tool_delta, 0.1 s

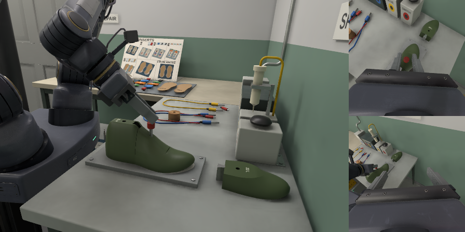R -146 -25 162, 79 54 29, 33 3 -94, 110. L -48 172 472, 67 73 16, 24 0 -97, 28. Camera 301, 1 34 94, 100 -3 0

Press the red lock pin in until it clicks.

R500500500 L500500500500500500472
